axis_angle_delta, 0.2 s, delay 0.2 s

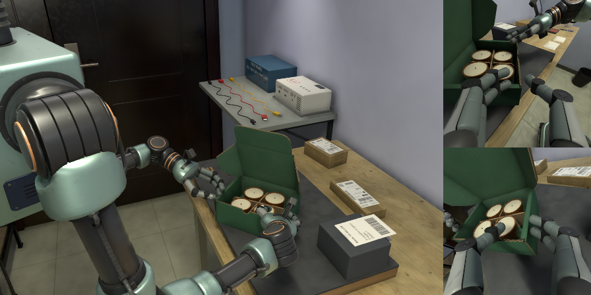R 575 -153 135, 69 62 -37, 52 -78 -35, 40, tips 0 -28 145, 12 28 146, -12 30 147. L 499 28 148, 27 -90 -35, -96 -29 0, 23, tips 0 21 146, 12 -20 147, -12 -17 146. Base. Camera -39 -684 772, 55 69 -47, 77 -64 -3

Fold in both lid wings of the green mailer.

right position: -1.1 2.3 0.0; rotation: 0.77 0.37 0.53 0.1; gripper: 3.9; thumb: 0.0 0.0 0.0; index: 0.0 0.0 0.0; middle: 0.0 -0.4 -0.1
left position: 1.8 3.2 -0.5; rotation: 0.59 0.74 0.31 0.6; gripper: 2.6; thumb: 0.0 0.0 0.0; index: 0.0 0.0 0.0; middle: 0.0 -0.6 0.1
base: 0.0 0.0 0.0
